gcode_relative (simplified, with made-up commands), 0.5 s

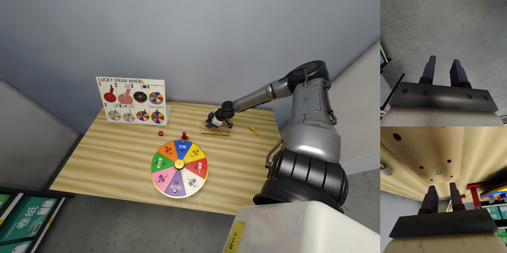R 361 -509 64, 44 22 -87, -43 90 1, 28. L 360 330 187, 0 0 -100, -86 -51 0, 34. Base. Head -56 57. Camera 200 -58 737, 31 -46 -83, -83 -56 0

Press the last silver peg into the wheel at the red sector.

T1 G91 G1 X21.5 Y-85.1 Z-10.7 A-12.1 B23.5 C-13.6 S27.7
